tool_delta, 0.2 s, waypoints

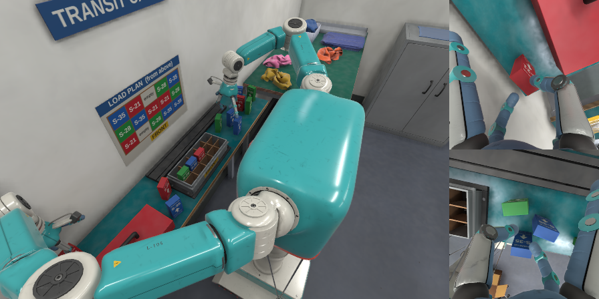R -3 608 852, -14 99 -2, 87 13 47, 26, tips 0 -20 123, 96 0 108, 0 20 124, -96 0 109. L -473 639 225, 0 100 1, 97 0 -25, 27, tips 0 20 123, 94 0 111, 0 -20 123, -93 0 112. Base. Camera 744, -1 73 69, 100 2 0

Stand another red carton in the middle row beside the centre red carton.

R539553495498504471501t500500500i500500500m500499500r501500500 L500500500500500500501t500500500i503500497m500500500r497500497 B500500500
